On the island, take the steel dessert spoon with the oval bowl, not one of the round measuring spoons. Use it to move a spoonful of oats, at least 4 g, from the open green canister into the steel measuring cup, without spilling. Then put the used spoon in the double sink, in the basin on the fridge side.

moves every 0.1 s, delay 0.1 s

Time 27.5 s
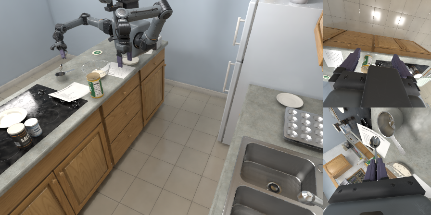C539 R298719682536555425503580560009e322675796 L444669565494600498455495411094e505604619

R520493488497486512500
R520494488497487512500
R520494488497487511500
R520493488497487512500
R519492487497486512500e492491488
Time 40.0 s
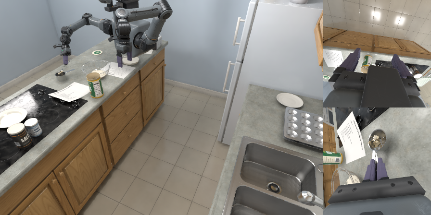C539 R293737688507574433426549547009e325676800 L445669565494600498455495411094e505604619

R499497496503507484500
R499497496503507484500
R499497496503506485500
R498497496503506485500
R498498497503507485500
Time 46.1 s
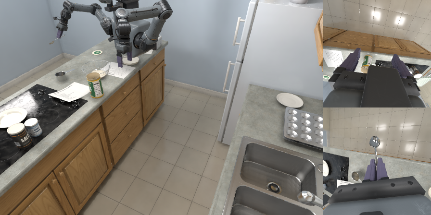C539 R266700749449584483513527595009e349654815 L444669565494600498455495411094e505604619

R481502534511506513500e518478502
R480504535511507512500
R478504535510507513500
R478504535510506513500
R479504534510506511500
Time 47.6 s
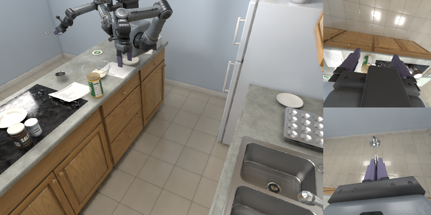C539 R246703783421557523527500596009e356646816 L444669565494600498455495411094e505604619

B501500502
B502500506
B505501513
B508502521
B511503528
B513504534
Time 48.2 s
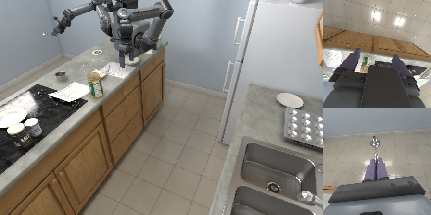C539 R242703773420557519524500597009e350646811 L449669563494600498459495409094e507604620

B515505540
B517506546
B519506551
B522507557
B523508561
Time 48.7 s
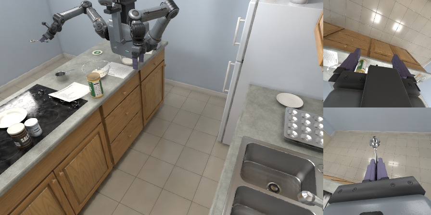C539 R229703726418557504505500600009e325646779 L471669558494600497476495403094e519604625

B525508566
B526509570
B527510573
B529510576
R501501500500500501500 B530510578
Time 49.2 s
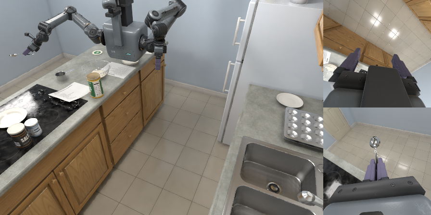C539 R225703663419557485481500598009e307646742 L500669558495600495500495400094e529604633

B530510580
B530511581
B530511581
R501500500500500500500 B530511581
B530510581
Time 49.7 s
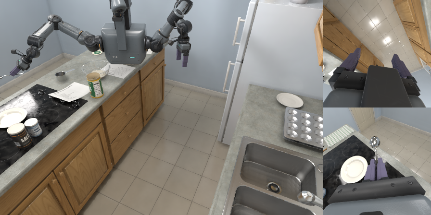C539 R245704575429557458449500586009e296646671 L540669569497600494534495406094e543604652

R500500500 B529510580
B529510577
B528510574
B527509571
B525508568
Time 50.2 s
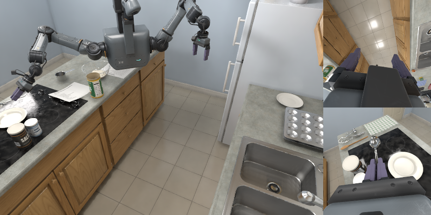C539 R282704513443557441428500569009e304646625 L568669587499600493558495419094e547604666

B523508563
B522508559
B521507554
B518505548
B516505543
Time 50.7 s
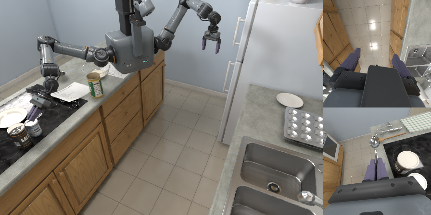C539 R332704465460557428412500548009e325646576 L588669611501600493577495437094e548604683

B514504537
B511503530
B509503523
B506502516
B504501510
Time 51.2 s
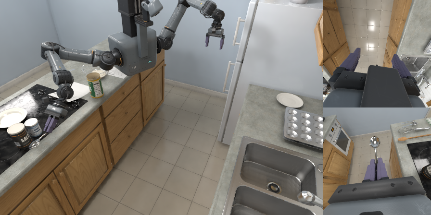C539 R359704448469557424407500537009e337646559 L596669624501600493584495447094e547604690

hold
B501498504
B501495511
B502493519
B504491526
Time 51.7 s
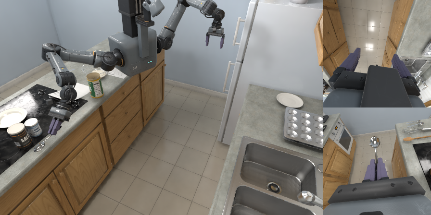C539 R365704444472557423406500534009e339646553 L595669627502600493586495450094e544604691

B505489532
B506486538
B507484544
B508482550
B508480555
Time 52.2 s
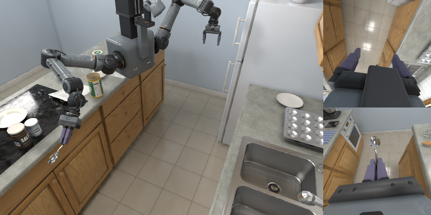C539 R390704425484557419402500520009e350646528 L591669641502600494593495463094e530604697

B509478560
B510477565
B511475569
B512474573
B512473575
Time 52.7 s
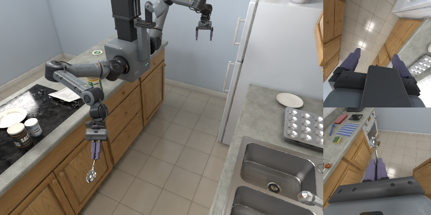C539 R432704405502557418400500498009e368646499 L581669659504600494599495484094e511604700

B512472577
B513472580
B513471581
B513471582
B513471582
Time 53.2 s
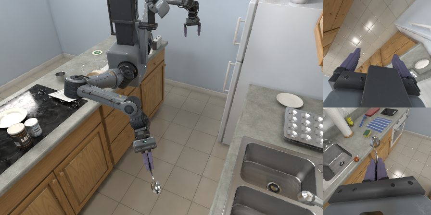C539 R495704392526557422405500468009e406646462 L560669680505600496599495514094e481604698

B513471581
B513471579
B513472578
B512473576
B512474573
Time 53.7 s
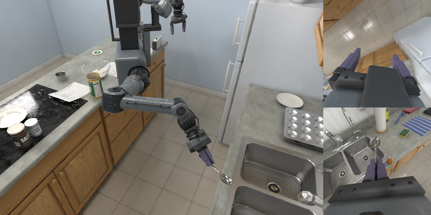C539 R561704400549557434420500440009e454646439 L534669693507600498589495544094e453604686

B511476569
B510477565
B509478561
B509480556
B508482550
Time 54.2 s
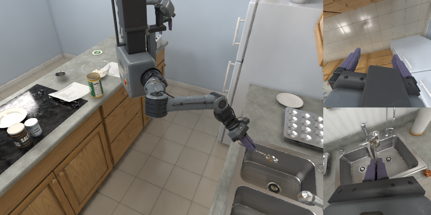C539 R613704423565557450439500421009e499646432 L509669698507600499575495567094e432604670

B507484545
B505486539
B504488532
B504490526
B503493520
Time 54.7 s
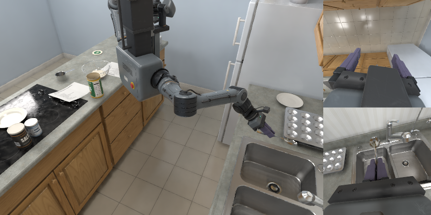C539 R643704445573557462454500411009e531646434 L492669698507600501562495579094e421604656

B502496512
B501498505
hold
hold
hold
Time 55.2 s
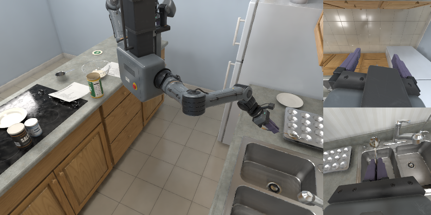C539 R648704449574557464457500410009e535646435 L489669697507600501559495580094e420604654

hold
hold
R500501500 L500501500
R500507500e500507500 L500507500e500507500
R500515500e500516500 L500515500e500515500
R500521500e500520500 L500521500e499520501
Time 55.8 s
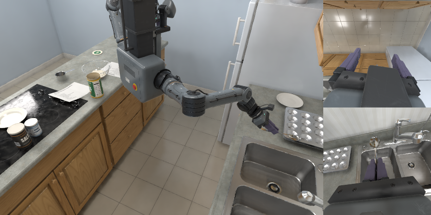C539 R648706449574557464457500410009e535648435 L489671697507600501559495580094e420605654

R500525500e501520500 L500525500e498522503
R500523500e500519500 L500523500e499521502
R500519500e500519500 L500519500e500519500
R500518500e500519500 L500518500e500519499
R500516500e499519500 L500516500e501519498
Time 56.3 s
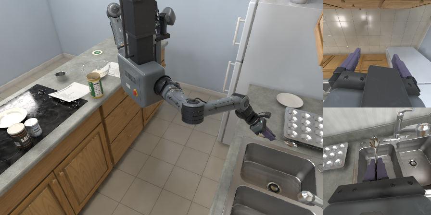C539 R648718449574557464457500410009e535659435 L489683697507600501559495580094e420617655

R500510500e499516500 L500510500e502514496
hold
hold
R500500500
hold
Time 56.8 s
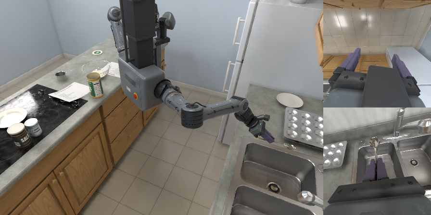C539 R648722449574557464457500410009e535665435 L489687697507600501559495581094e421623654

hold
R501504498500500501500
R503510496501500502500
R506519493502500503500
R507527490503500505500
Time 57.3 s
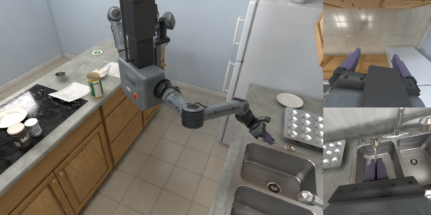C539 R649727447572560465457500410009e536666435 L489687697507600501559495580094e421623654

R509533488503500507500
R511537486503500508500
R511539485504501508500
R511538485504501507500
R512538485504500507500
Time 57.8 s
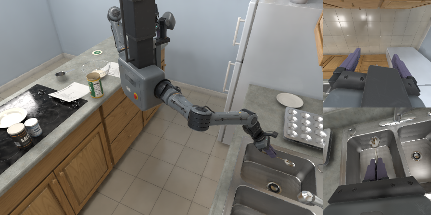C539 R654745440563571469456500410009e544670436 L489687697507600501559495580094e421623654

R512539484504500508500
R512539485503500508500
R511538487503500506500
R509538490502500505500
R508539492502500505500
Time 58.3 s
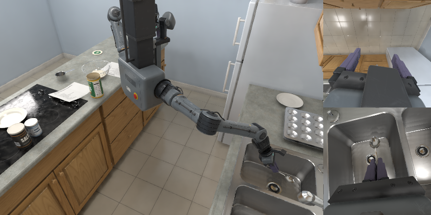C539 R661767432553581474456500410009e556679439 L489687697507600501559495580094e421623654

R507539495502500504500
R506539497501501502500
R506539497501500502500
R506539498501500502500
R505538498501500502500
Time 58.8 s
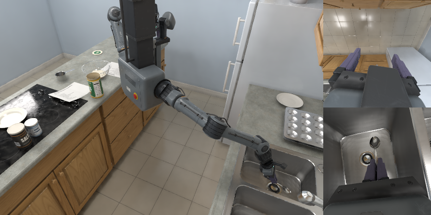C539 R665789429547585477456500410009e566692444 L489687698507600501559495580094e421623654

R504537498501500502500
R503534498501500502500
R502531499
R499527501500500501500
R496524502
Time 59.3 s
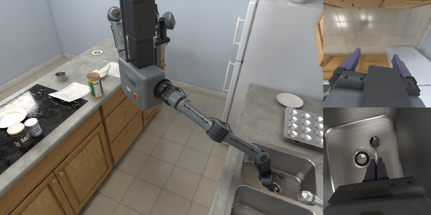C539 R666810429544587479456500410009e574708452 L489687697507600501559495580094e421623654

R496520502
R497517501
R498512501
R499507501
hold
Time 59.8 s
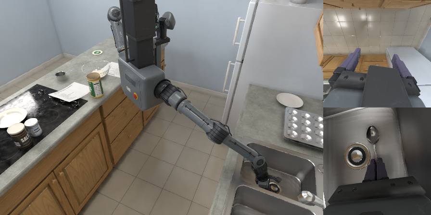C539 R665818430544587479456500410008e575713455 L489687697507600501559495580094e421623654

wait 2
R500501500
R500504500
R499506500
R499506500
R500506500
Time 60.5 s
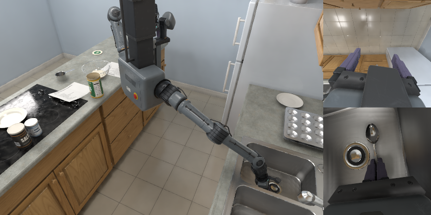C539 R665820429544587479456500410008e575714455 L489687697507600501559495580094e421623654

R500506500
R500506500
R500500500
hold
hold
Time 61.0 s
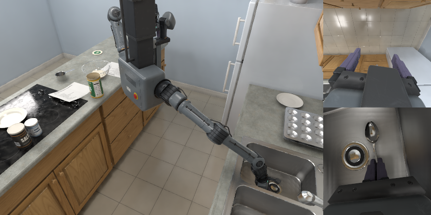C539 R665821429544587479456500410008e575715456 L489687697507600501559495580094e420623654

R500500501
hold
hold
R500500500500500500526
hold
hold
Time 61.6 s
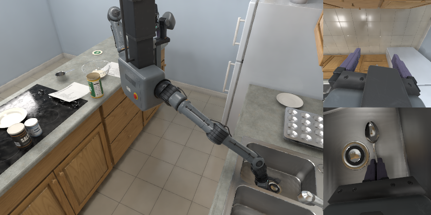C539 R665821429544587479456500410008e575715456 L489687697507600501559495580094e421623654

hold
hold
hold
hold
hold
R499494501
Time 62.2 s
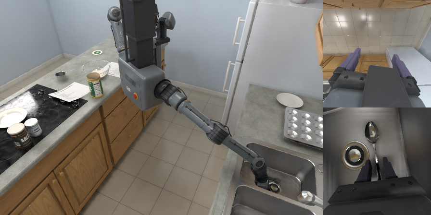C539 R665821429544587479456500410034e575715456 L489687697507600501559495580094e421623654

R497486501
R496475501
R494465502
R493457503500500499500
R491451504499500499500
